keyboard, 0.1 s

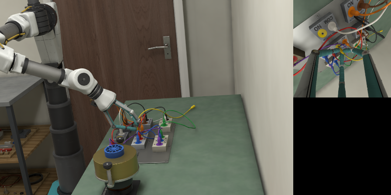R -105 593 1462, 62 77 16, 71 -64 31, 11, tips 0 -15 200, 9 4 198, -9 4 198. Base. Camera 664, -3 31 95, 99 11 0

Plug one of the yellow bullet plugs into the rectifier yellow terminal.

> a1 f1 s1 x11
